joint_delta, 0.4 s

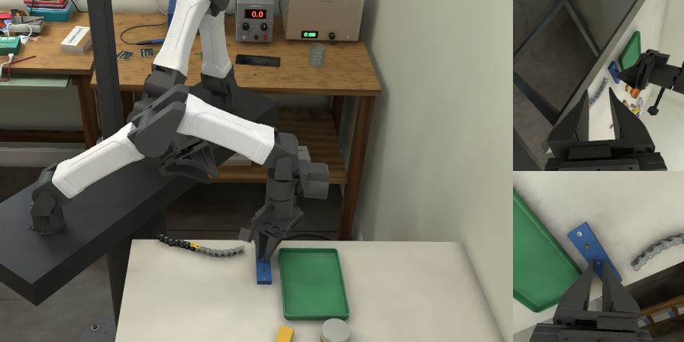R joints 35 55 58 68 91 -56, 458 -72 28, 0 -2 -100, -100 -1 0, 15. L joints 78 14 123 21 136 -18, 257 8 97, 76 -11 -64, 65 12 75, 30. Camera 972 -911 1000, -43 67 -60, 82 57 5

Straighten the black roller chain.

R500485476544497520500
